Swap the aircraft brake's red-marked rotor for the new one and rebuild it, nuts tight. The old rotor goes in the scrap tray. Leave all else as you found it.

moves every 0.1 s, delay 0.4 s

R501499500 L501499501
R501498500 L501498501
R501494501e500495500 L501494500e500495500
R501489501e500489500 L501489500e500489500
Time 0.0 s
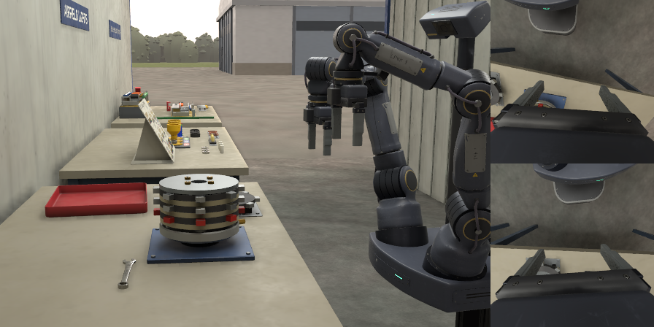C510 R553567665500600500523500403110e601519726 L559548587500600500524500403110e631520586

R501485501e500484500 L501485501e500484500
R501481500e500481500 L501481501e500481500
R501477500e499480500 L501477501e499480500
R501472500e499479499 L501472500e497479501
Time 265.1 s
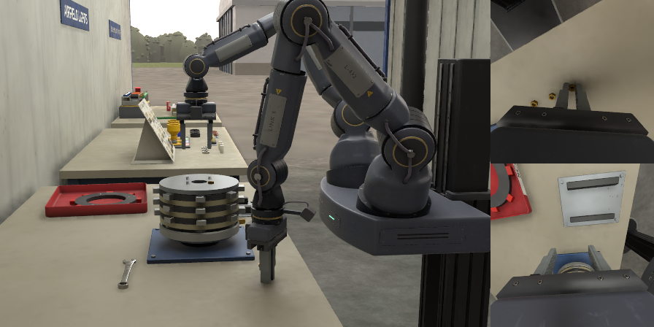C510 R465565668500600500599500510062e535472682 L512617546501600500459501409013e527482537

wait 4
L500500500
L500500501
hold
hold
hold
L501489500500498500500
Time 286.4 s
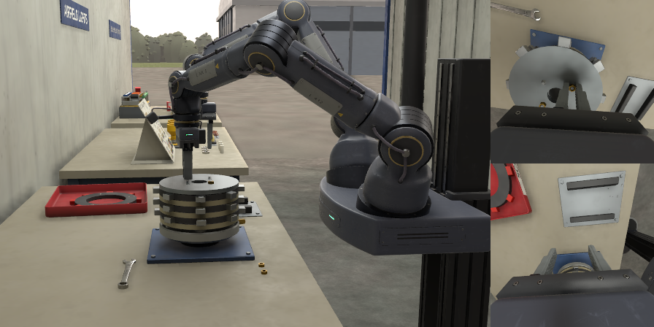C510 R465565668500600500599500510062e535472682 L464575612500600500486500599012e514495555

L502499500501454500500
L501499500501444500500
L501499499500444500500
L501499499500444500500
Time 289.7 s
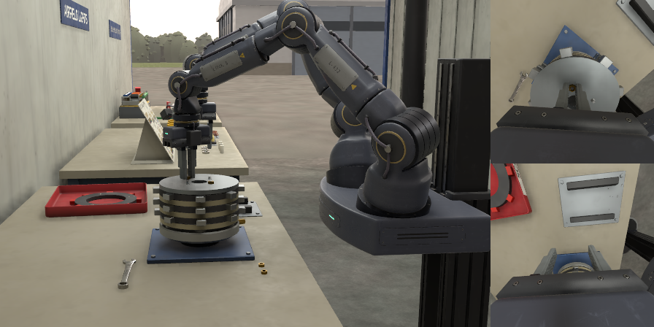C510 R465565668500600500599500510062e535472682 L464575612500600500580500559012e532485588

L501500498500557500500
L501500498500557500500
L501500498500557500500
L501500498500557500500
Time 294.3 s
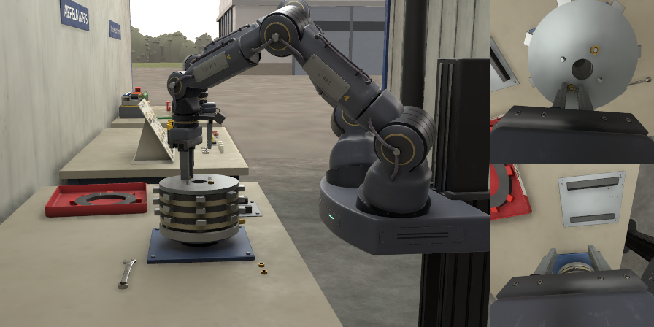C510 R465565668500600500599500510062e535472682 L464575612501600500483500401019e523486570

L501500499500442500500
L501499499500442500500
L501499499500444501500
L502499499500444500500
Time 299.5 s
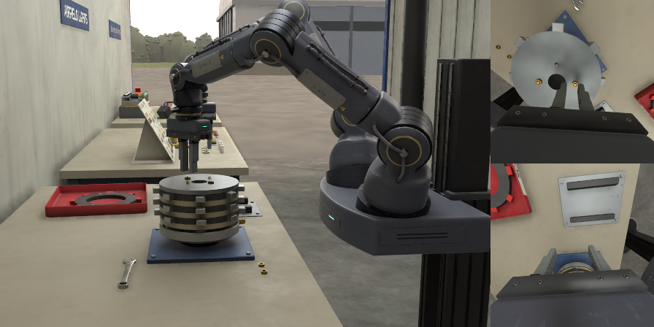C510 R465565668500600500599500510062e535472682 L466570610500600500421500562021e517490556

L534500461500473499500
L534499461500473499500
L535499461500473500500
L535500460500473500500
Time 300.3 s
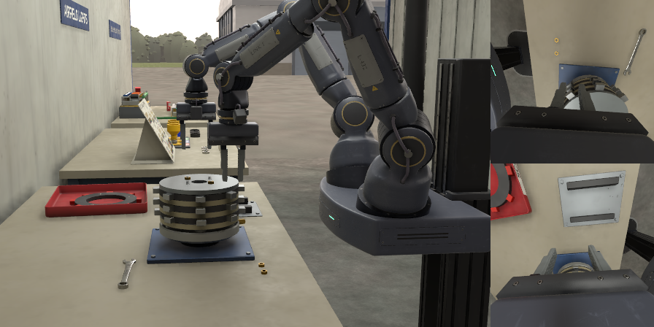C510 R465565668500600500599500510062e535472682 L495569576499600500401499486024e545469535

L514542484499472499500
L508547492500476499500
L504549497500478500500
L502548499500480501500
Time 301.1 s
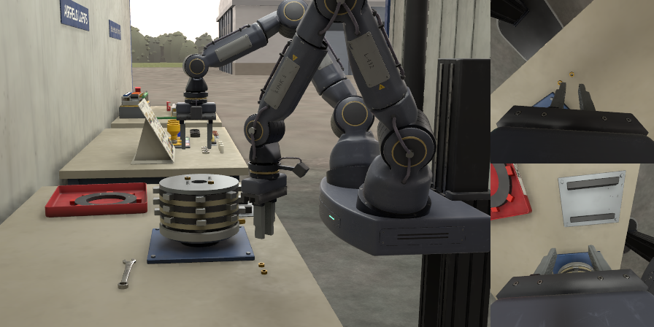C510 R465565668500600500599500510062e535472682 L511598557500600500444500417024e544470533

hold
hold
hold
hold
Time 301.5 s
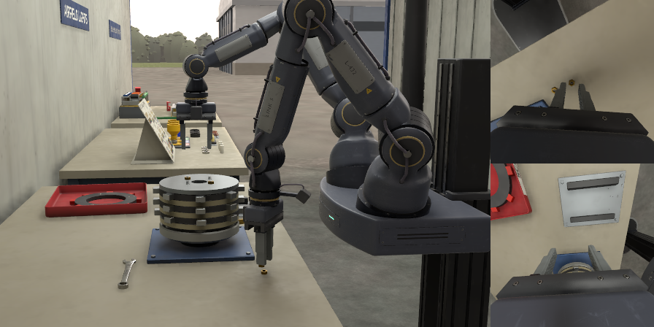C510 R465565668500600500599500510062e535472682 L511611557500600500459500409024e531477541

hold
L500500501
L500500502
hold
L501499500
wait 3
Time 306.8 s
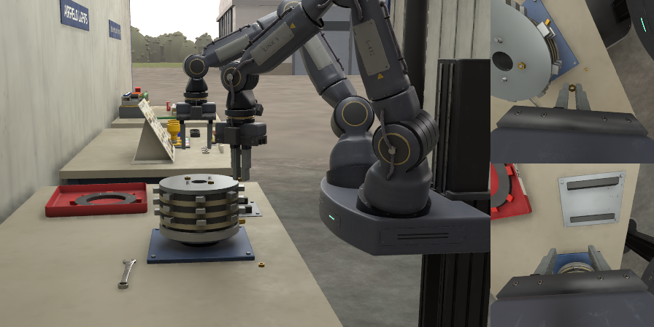C510 R465565668500600500599500510062e535472682 L496569582501600499588499453012e553463552

L478500539500464500500
L481501533500469500500
L489506519501482501500
L496511507501492501500
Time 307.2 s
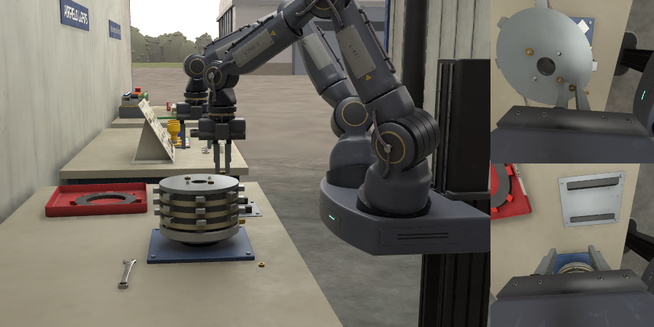C510 R465565668500600500599500510062e535472682 L485569601501600500599499512012e546468570

L500507500
L501502499
L501499500500500500500
hold
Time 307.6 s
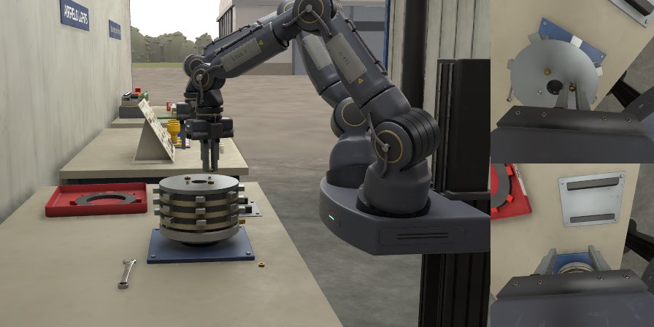C510 R465565668500600500599500510062e535472682 L478571614501600500588499548012e541475584

hold
hold
hold
L502500498
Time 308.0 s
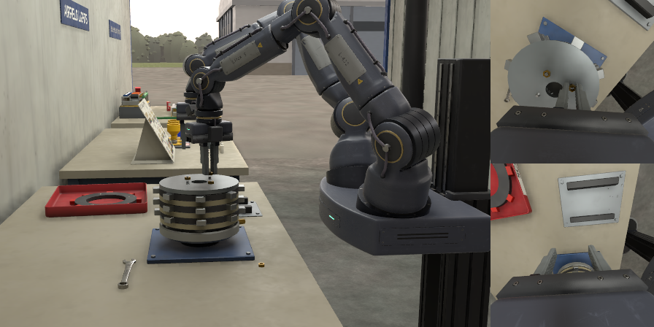C510 R465565668500600500599500510062e535472682 L478573614501600500587499549012e540476585

hold
L501499498
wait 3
L502502499
L502505499500500501500
hold
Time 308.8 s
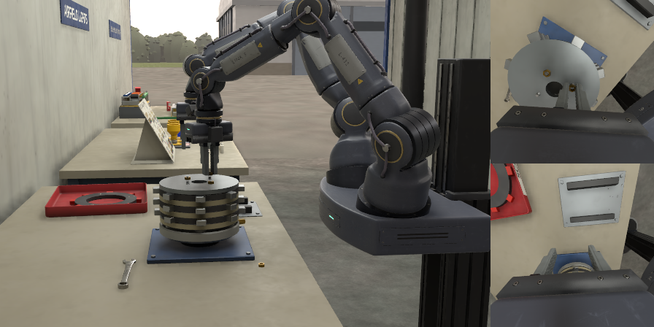C510 R465565668500600500599500510062e535472682 L478573613501600500587499549012e540476585

L501502500
hold
hold
L500502500
L499502500
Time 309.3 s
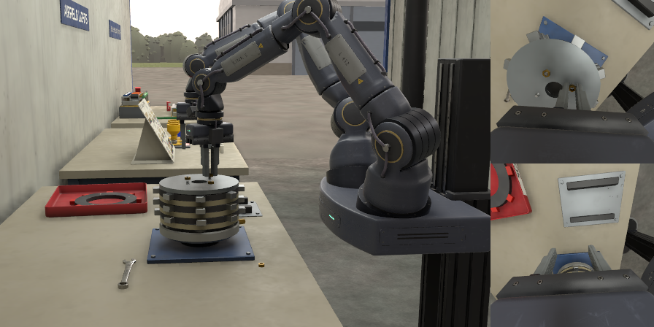C510 R465565668500600500599500510062e535472682 L478574613500600500587500549012e541476585

hold
L500500500
hold
hold
L500500500500523501500
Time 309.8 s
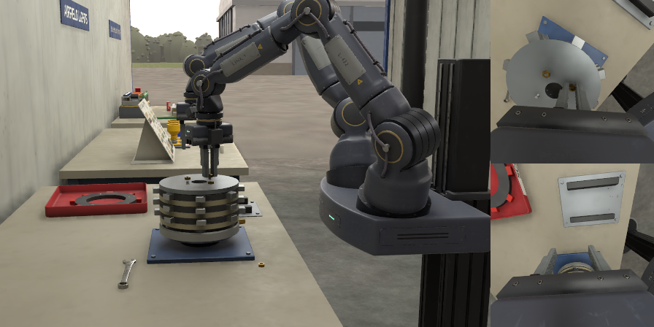C510 R465565668500600500599500510062e535472682 L478574614500600500587500549012e540477585

L500500500500547501500
L500500500501555500500
L500500500501557500500e486501479
L500500500500557500500
L500500500500556500500
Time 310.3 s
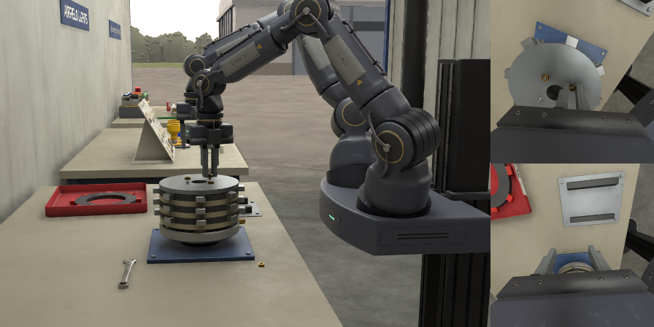C510 R465565668500600500599500510062e535472682 L478574614500600499596500527012e540477584

L500500500501557500500
L500500500501557500500
L500500500501557500500
L500500500501557500500
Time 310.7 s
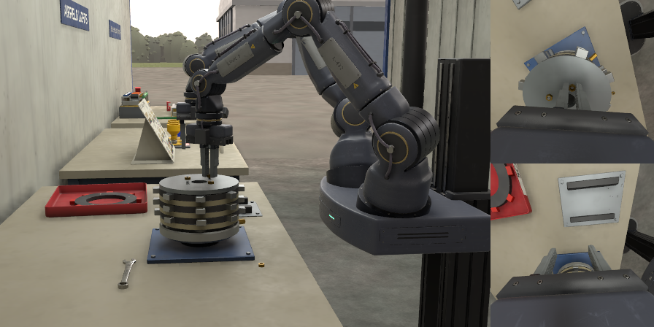C510 R465565668500600500599500510062e535472682 L478574614500600499584499445012e535477576

L500500500501556500500
L500500500500557501500
L500500500500556501500
L500500500501557500500
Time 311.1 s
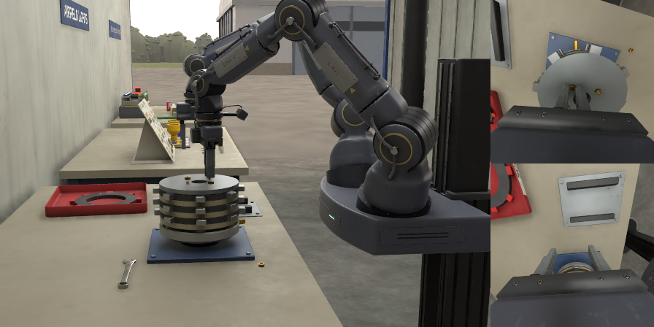C510 R465565668500600500599500510062e535472682 L478574614501600500514500401012e531478569

L500500500501557500500
L500500500500557500500
L500500500500557501500
L500500500501557500500
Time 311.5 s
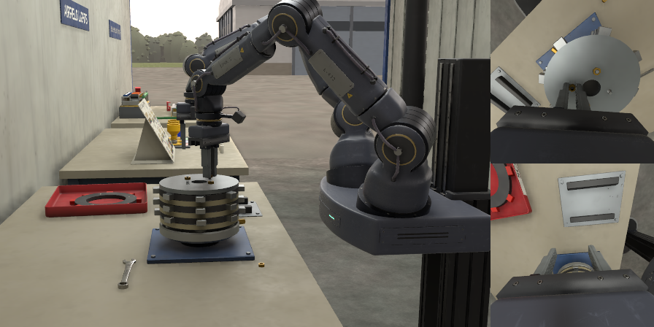C510 R465565668500600500599500510062e535472682 L478574614500600500435500424012e527480563

L500500500501557500500e489513486
L500500500501556500500
L500500500501557501500
L500500500501556501500
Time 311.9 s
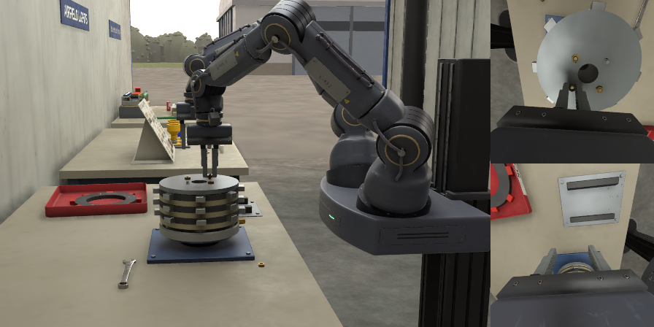C510 R465565668500600500599500510062e535472682 L478574614500600499400500500012e523484558

L500500500500557500500
L500500500500553500500
L500500500501534501500
hold
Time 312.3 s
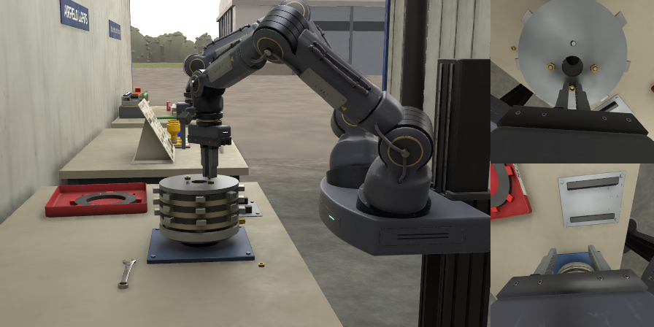C510 R465565668500600500599500510062e535472682 L478574614500600500434501575012e519489553

hold
hold
L500500500500500500510
L500500500500500500507
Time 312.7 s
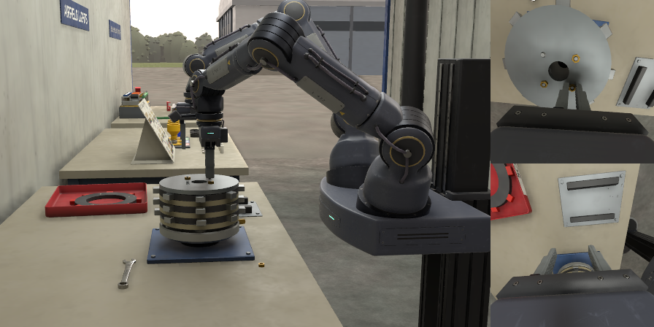C510 R465565668500600500599500510062e535472682 L478574614500600500489500599012e516492550

hold
hold
hold
hold
L501499499500487500500
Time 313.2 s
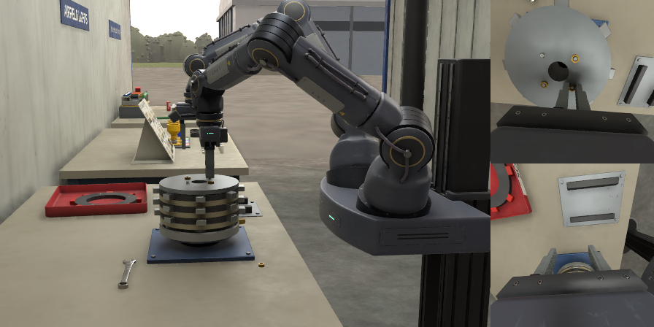C510 R465565668500600500599500510062e535472682 L478574614501600499489501599012e516492550

L501499499500464500500
L501499499500448501500e505492506
L501499499500444501500
L501499499500442500500
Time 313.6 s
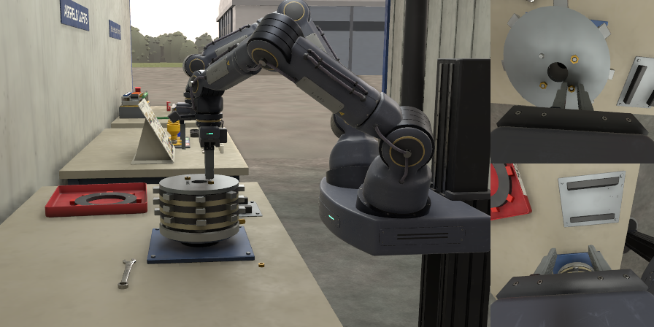C510 R465565668500600500599500510062e535472682 L478575614500600500487501599019e516492550

L501499499500444500500
L501499500500442500500
L502499500500443500500
L501499499500442500500
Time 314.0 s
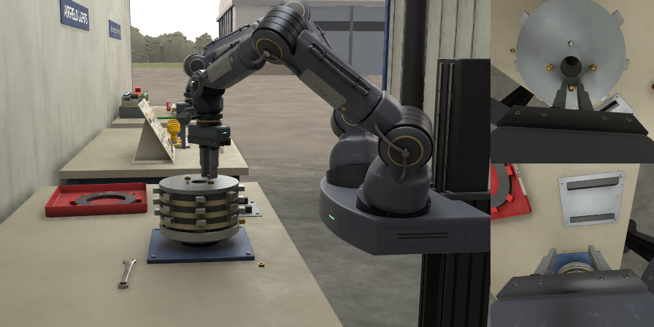C510 R465565668500600500599500510062e535472682 L478575614500600500422500562019e518489552

L501499499500443500500
L501499499500442500500
L501499499500443500500
L501499499500444500500
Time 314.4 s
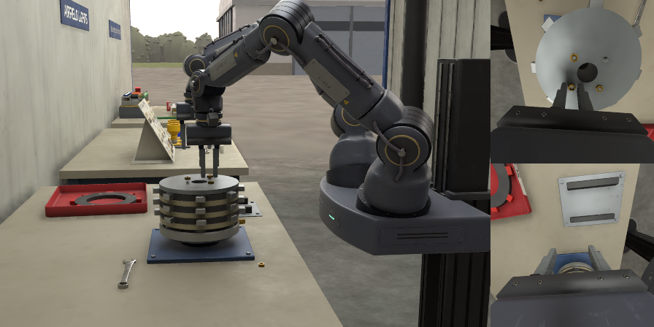C510 R465565668500600500599500510062e535472682 L478575614500600500402500480019e522484557

L501499499500443501500
L502500499500442501500
L502500499500443500500
L501499499500444500500
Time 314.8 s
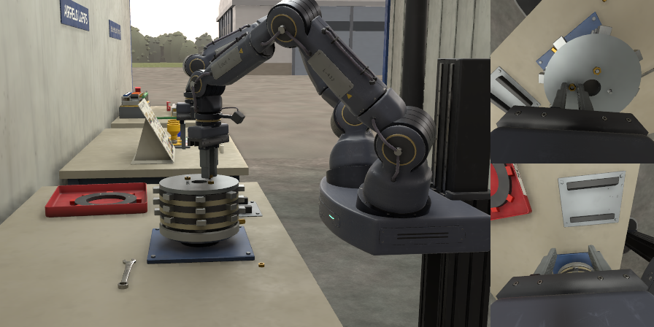C510 R465565668500600500599500510062e535472682 L478575614501600500452500412019e526481563

L501499500500444500500
L501499500500443500500
L501499499500442500500e507499513
L501500499500444501500
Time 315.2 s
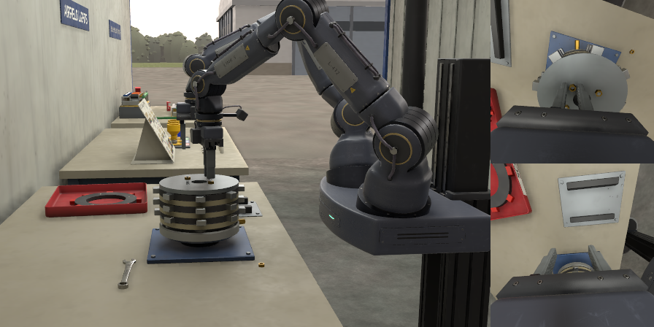C510 R465565668500600500599500510062e535472682 L478575614500600500537500407019e531478570

L501500499500444501500
L501499499500443500500
L501499499500443500500
L501499499500456500490
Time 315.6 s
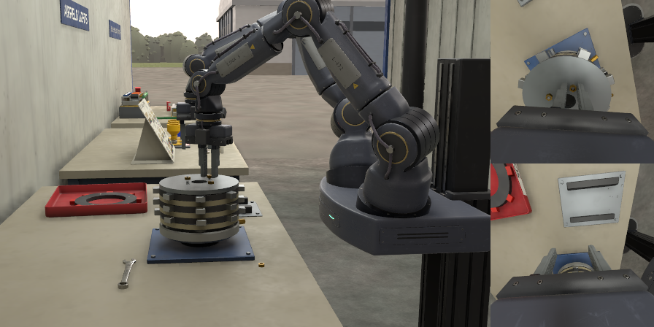C510 R465565668500600500599500510062e535472682 L478574614500600500595500469019e535477577

L502499499500478500500
hold
hold
L501500499500501501495
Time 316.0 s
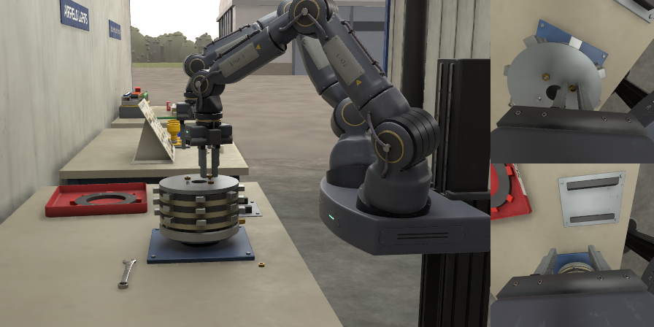C510 R465565668500600500599500510062e535472682 L477574614500600500587500550019e539477584

hold
L501500499500513500500
L501500499500536500504
L501500499500552500500
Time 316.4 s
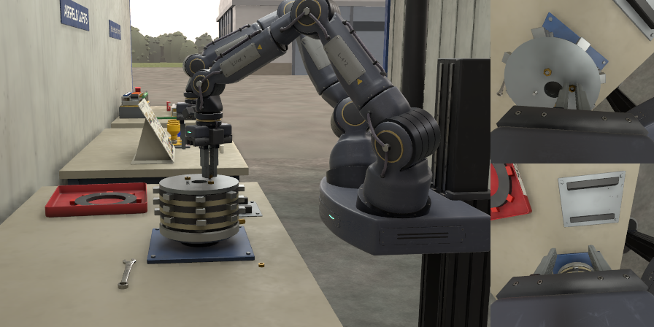C510 R465565668500600500599500510062e535472682 L478574614500600500581500559012e540477586

L500500499500556500500
L500500499501556500500
L500500499501557500500
L500500499500557500500
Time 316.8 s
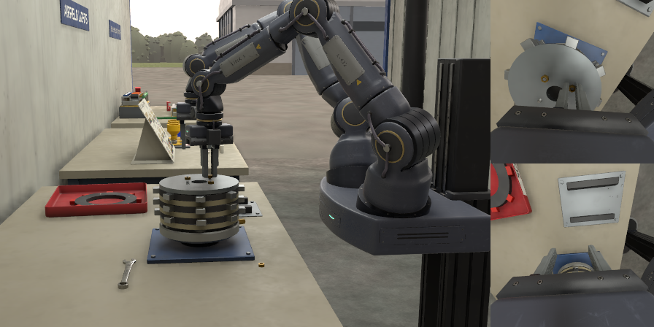C510 R465565668500600500599500510062e535472682 L478574614500600499597500526012e539477584

L500500499500557500500
L499500499500557500500
L499500499501557500500
L499500499501558500500
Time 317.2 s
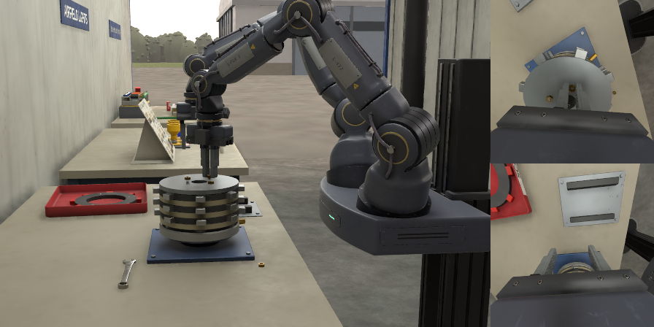C510 R465565668500600500599500510062e535472682 L478575614500600500582500443012e535477576

L499500500501558501500
L499500500501557501500
L499500500500556501500
L499500500500557501500
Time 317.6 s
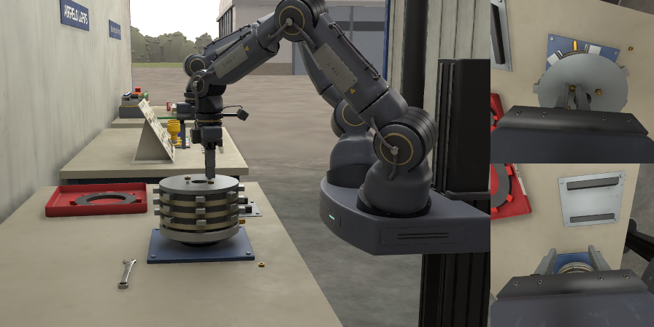C510 R465565668500600500599500510062e535472682 L478575614501600500510500400012e530478569

L499500501501558500500
L499500501501557500500e488511485
L500500501501557501500
L500500501501558501500
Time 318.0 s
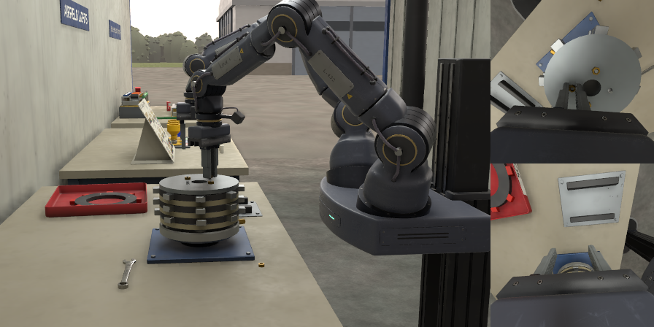C510 R465565668500600500599500510062e535472682 L478575613501600499430500429012e526481563

L500500501501558500500
L500500501501558500500
L500500501501557500500
L501500501501556500500
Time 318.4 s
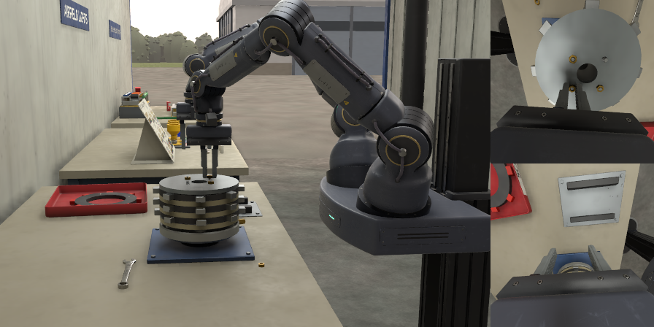C510 R465565668500600500599500510062e535472682 L478575613500600499400500508012e522485557

L501500501501556500500
L501500500500545500510
L501500500500522500507
hold
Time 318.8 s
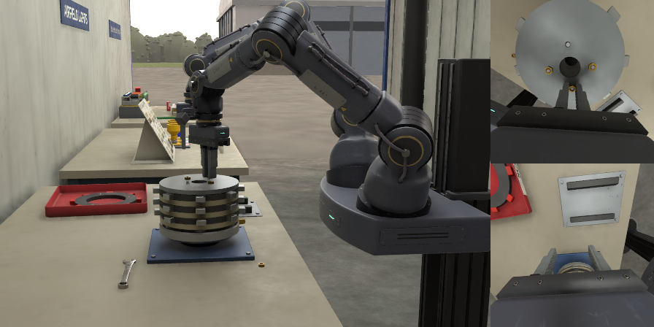C510 R465565668500600500599500510062e535472682 L478575613501600499442501581012e518489552

hold
hold
hold
L501499499501487501500
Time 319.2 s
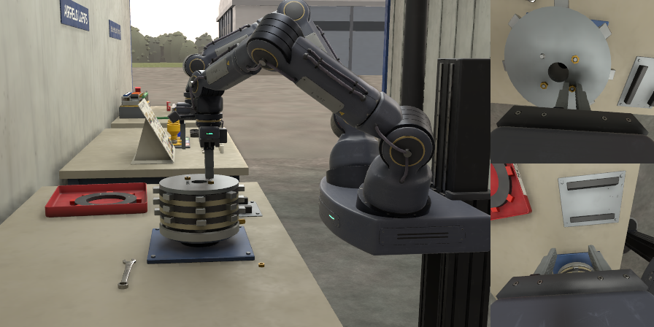C510 R465565668500600500599500510062e535472682 L478575614500600499490501599015e516492550

L501499499500464501500e503496503
L502499500500448500500
L502499500500443500500
L501499499500443500500
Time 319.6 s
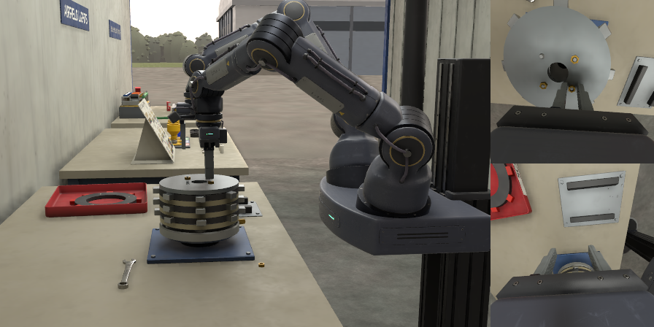C510 R465565668500600500599500510062e535472682 L478575614500600499487501599019e516493550

L501499499500442500500
L501499499500442500500
L501499499500442500500
L501499500500442500500
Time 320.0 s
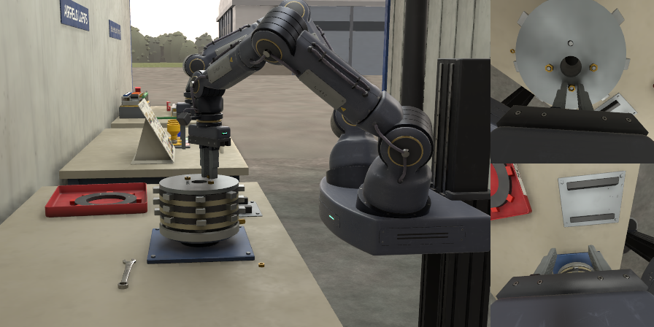C510 R465565668500600500599500510062e535472682 L478575614500600500422500563019e518489552

L501499500500444500500
L501499499500444500500
L501499499500443500500
L501499499500443500500
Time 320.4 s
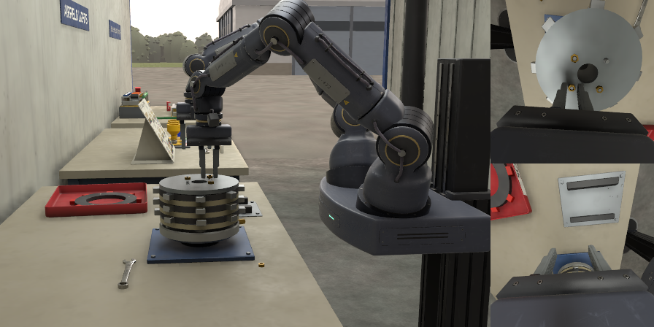C510 R465565668500600500599500510062e535472682 L478575614500600500402500479019e522485557

L501499499500443501500
L502500499500443500500
L502500499500442500500
L501499499500442500500e507497513
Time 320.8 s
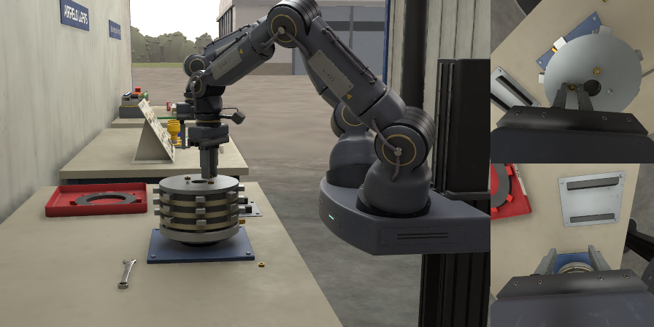C510 R465565668500600500599500510062e535472682 L478575614501600500453500412019e526481563

L501499500500444500500
L501500499500443500500
L501499499500444500500
L501499499500443500500
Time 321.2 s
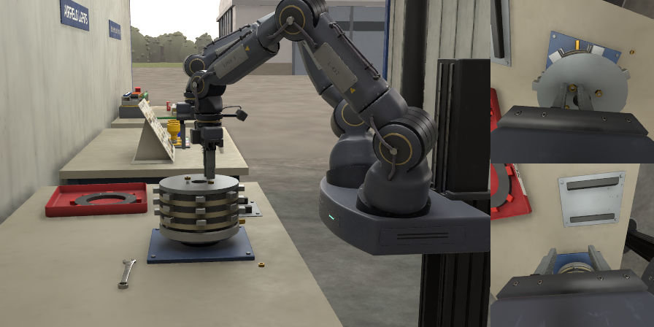C510 R465565668500600500599500510062e535472682 L478575614500600500537500407019e531478570

L501499499500443501500
L501499499500443501500
L501500499500443500500
L501500499500457500490
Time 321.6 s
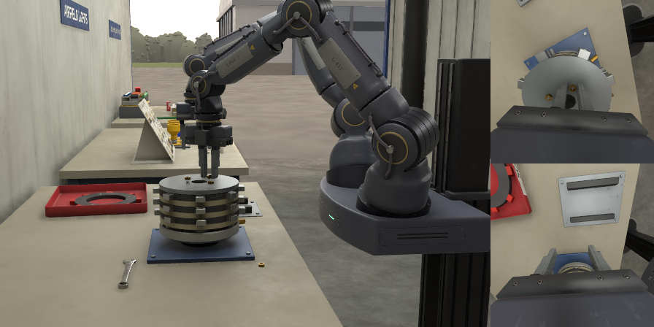C510 R465565668500600500599500510062e535472682 L478575614500600500595500469019e535477576

L501499500500480500500
hold
hold
hold
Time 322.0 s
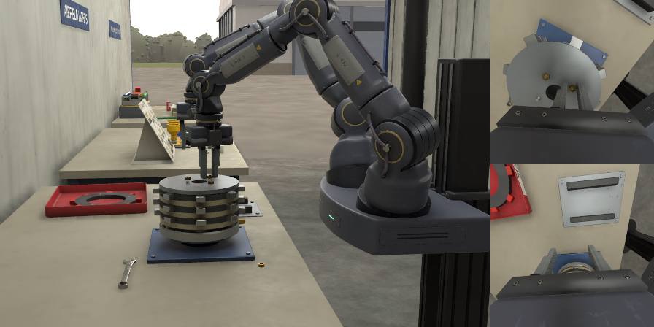C510 R465565668500600500599500510062e535472682 L477575614500600500586500550019e539477584

L501499498500500500495
hold
hold
L501499498500501501504
